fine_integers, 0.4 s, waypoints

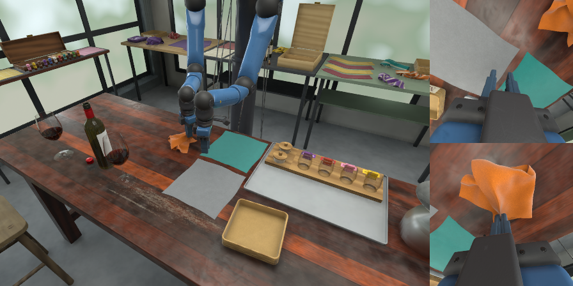R 476 37 43, -1 -4 -100, -32 -95 4, 2. L 579 229 101, 0 0 -100, -88 -47 0, 24. Base. Camera 1207 756 724, -64 -49 -59, -60 80 -1
47646,3743,4306,30604,-5056,-54,223,57861,22871,10114,26893,-16224,79,2361,0,0,0

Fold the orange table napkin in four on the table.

48100,2422,7382,31097,-3973,15,326,57852,22872,10114,26896,-16225,81,2361,-3,2,0
